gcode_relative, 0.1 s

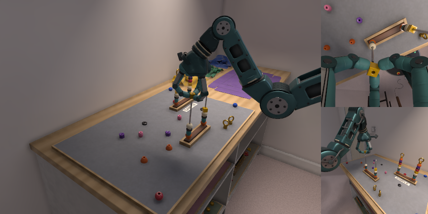R 559 -209 194, -1 -6 -100, -100 5 0, 18, tips 0 -17 135, 14 8 136, -16 9 136. Base. Camera 671 505 510, -1 -90 -44, -100 0 2

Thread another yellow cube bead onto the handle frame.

G91 G1 X0.2 Y0.0 Z-3.5 A0.0 B0.0 C0.0 S2.6
